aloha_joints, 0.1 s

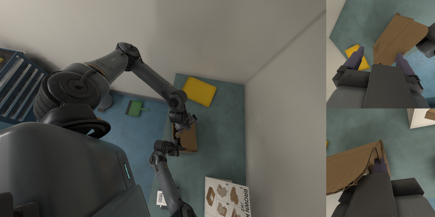R joints 23 -6 -109 58 52 -81 84, 326 57 964, 60 -27 -75, -47 -88 -5, 2. L joints 41 50 -78 116 -48 -49 40, 396 160 1109, 37 -15 -92, -93 -6 -36, 94. Torso joints 756. Base. Head 66 69. Camera 183 51 1863, 15 33 -93, 91 -41 0
[0.721, 0.881, -1.367, 2.032, -0.832, -0.851, 0.692, 1.00, 0.400, -0.111, -1.896, 1.019, 0.904, -1.411, 1.461, 0.02, 0.756, 0.000, 0.000, 0.000, 1.153, 1.200]

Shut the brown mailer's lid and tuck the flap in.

[0.715, 0.883, -1.371, 2.032, -0.806, -0.856, 0.679, 1.00, 0.415, -0.125, -1.952, 1.026, 0.946, -1.453, 1.461, 0.28, 0.756, 0.000, 0.000, 0.000, 1.151, 1.200]
